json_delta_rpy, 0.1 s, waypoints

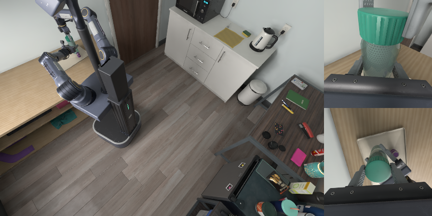R 631 -291 177, -1 0 -100, -95 30 1, 59. L 636 -303 82, 36 -89 -29, -92 -38 2, 61. Base. Camera -665 452 1186, 15 -46 -88, -88 -47 10

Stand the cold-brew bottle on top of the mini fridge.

{"right": {"position": {"x": 3.5, "y": -1.7, "z": 0.5}, "rotation": {"roll": -0.3, "pitch": -0.8, "yaw": -3.2}, "grip": 0.45}, "left": {"position": {"x": 4.1, "y": -1.9, "z": 0.2}, "rotation": {"roll": -0.8, "pitch": -1.1, "yaw": 3.3}, "grip": 0.45}, "base": {"forward": -0.5, "left": 0.2, "turn_left": 0.0}}
